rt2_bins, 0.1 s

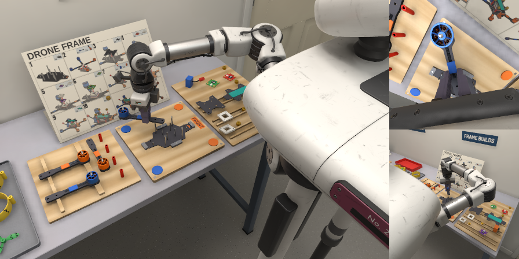R 680 164 82, 0 0 -100, 72 -69 0, 14. Base. Camera -48 486 800, 58 -41 -70, -56 -83 2

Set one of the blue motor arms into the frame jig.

0 128 128 126 128 128 128 254 128 128 128
